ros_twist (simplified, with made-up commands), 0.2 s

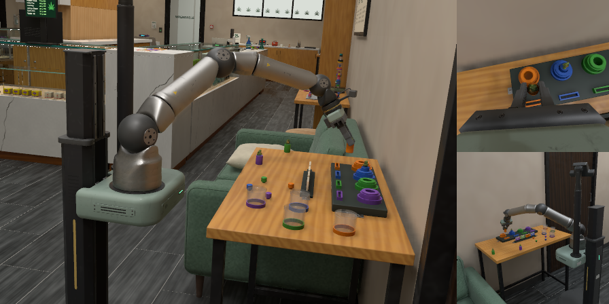R 663 405 126, 57 -6 -82, -9 -100 0, 25. Base. Camera 588 -1315 488, -20 95 -25, 97 22 6

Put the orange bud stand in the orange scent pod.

twist: {linear: {x: 0.180, y: 0.031, z: -0.010}, angular: {x: 0.02, y: -0.01, z: 0.05}}
gripper: {position: 0.020}
cmd_vel: {linear: {x: 0.000, y: 0.000}, angular: {z: 0.00}}
